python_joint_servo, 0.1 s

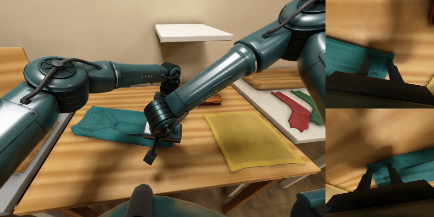R joints 117 14 -122 122 -99 67 -57, 388 -55 801, 35 -10 -93, 28 96 0, 43. L joints 100 -12 -114 52 -63 79 42, 500 -88 797, -7 2 -100, -27 -96 0, 44. Torso joints 250. Base. Head -8 40. Camera 113 -12 1188, 76 -11 -64, -14 -99 0
right.servo_j([2.051, 0.246, -2.123, 2.131, -1.726, 1.162, -0.989])
right.gripper.move(0.043)
left.servo_j([1.743, -0.203, -1.994, 0.907, -1.091, 1.383, 0.735])
left.gripper.move(0.044)
torso.move(0.250)
base.move(0.000, 0.000, 0.000)
head.move(-0.139, 0.700)

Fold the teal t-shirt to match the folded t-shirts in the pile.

right.servo_j([2.045, 0.245, -2.127, 2.126, -1.730, 1.160, -0.990])
left.servo_j([1.735, -0.208, -1.997, 0.896, -1.091, 1.386, 0.729])
head.move(-0.137, 0.702)
